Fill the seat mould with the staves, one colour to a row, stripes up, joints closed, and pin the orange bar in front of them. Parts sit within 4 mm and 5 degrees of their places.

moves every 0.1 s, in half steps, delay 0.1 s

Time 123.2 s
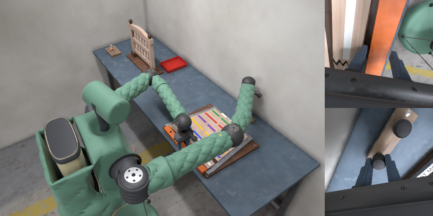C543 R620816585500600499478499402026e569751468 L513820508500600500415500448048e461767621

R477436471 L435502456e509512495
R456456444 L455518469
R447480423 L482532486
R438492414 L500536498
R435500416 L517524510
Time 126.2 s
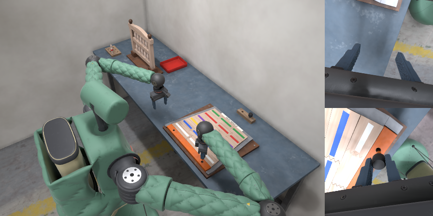C543 R539806480500600499478499402026e584747363 L477800584500600499415500448075e362746636

L468478585
L475486555
L489490527
hold
hold
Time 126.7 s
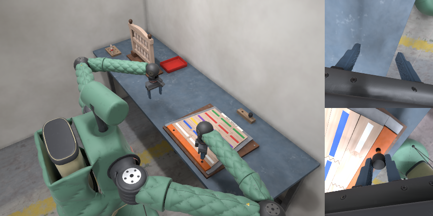C543 R539807480500600499478499403026e584747363 L469796604500600500415500448075e347745631

hold
hold
hold
hold
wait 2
R498512498502502500500
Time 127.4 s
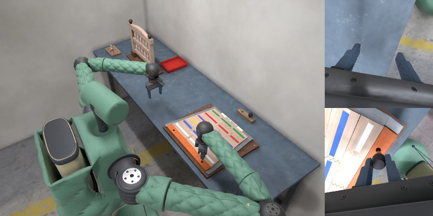C543 R539807480500600499478499402026e584747363 L470796604500600500415500448075e347745631

R498526500504502500500
R498526500
R500522498
R498524498
R498530498
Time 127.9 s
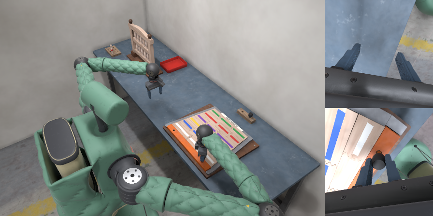C543 R539813480500600501477500403026e584751362 L470796604500600500415500448075e347745631

R500530498
R500528498e499514506
R500518498e502504504
R500510498500500500516e501504506
hold
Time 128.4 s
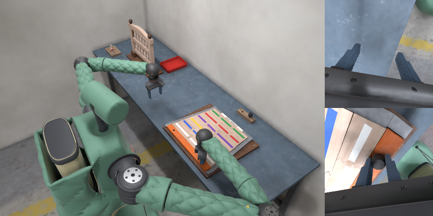C543 R539820480500600500477500403026e584754363 L470796604500600500415500448075e347745631

hold
hold
R498492498
R498472498
R504452502
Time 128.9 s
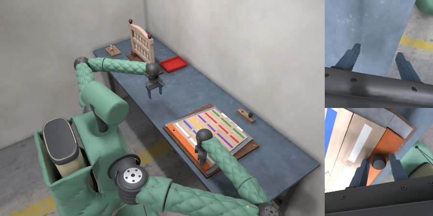C543 R539820480500600500477500403042e584755363 L470796604500600500415500448075e347745631

R527444525
R552452550
R578468576e516480556
R587490585 Le510502503
R594496590
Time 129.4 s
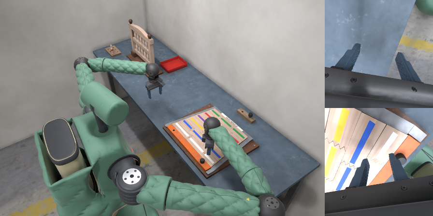C543 R552809493499600500477500403042e586749370 L470797604500600500415500448075e347745631

R596496592502500498504 L498494496
R594500592
R594496592
R594496592500500498500
R596498594
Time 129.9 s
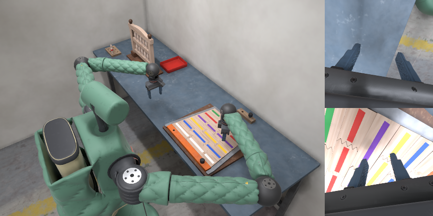C543 R577809518499600500477500403046e588748389 L470796604500600500415500448075e347745631

R594498592
R594498590
R594496590
R594496592
R590498589
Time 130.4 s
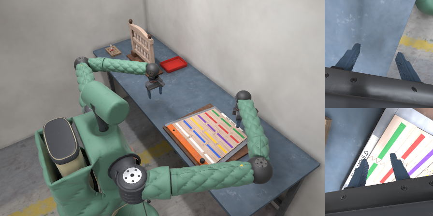C543 R603809543499600500477500403046e588749415 L470796604500600500415500448075e347745631

R592498589
R587498583
R576498573
R560498557
R540496537
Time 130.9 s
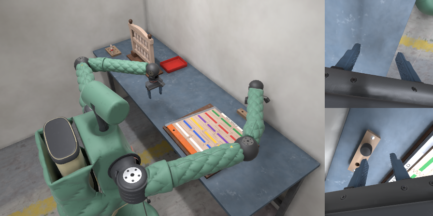C543 R627809567499600500477500403046e579749449 L470796604500600500415500448075e347745631

R520496516
R506498503
hold
R498498498
hold
